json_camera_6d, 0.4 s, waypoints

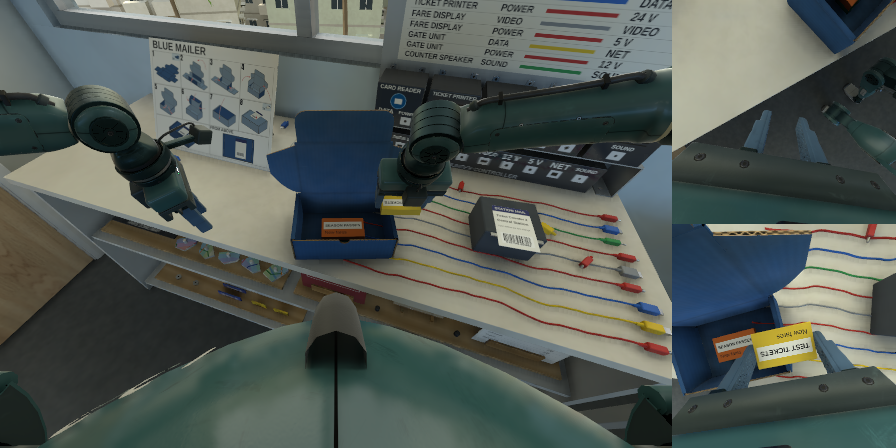R 129 -45 533, 1 34 94, 100 1 -2, 77. L -249 -13 490, 13 53 84, 49 70 -52, 36. Base. Head 0 50. Camera 1257, 0 -64 -77
{"right": {"position": [0.129, -0.045, 0.533], "rotation": [0.018, -0.942, 0.336, 1.000, 0.012, -0.019], "gripper": 0.077}, "left": {"position": [-0.249, -0.013, 0.490], "rotation": [0.860, -0.479, 0.174, 0.494, 0.699, -0.517], "gripper": 0.036}, "base": [0.000, 0.000, 0.000], "head": [0.000, 0.872]}

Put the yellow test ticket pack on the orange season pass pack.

{"right": {"position": [0.033, -0.035, 0.547], "rotation": [-0.008, -0.944, 0.331, 1.000, -0.006, 0.006], "gripper": 0.069}, "left": {"position": [-0.249, -0.013, 0.490], "rotation": [0.860, -0.480, 0.173, 0.494, 0.699, -0.517], "gripper": 0.036}, "base": [0.000, 0.000, 0.000], "head": [-0.001, 0.871]}
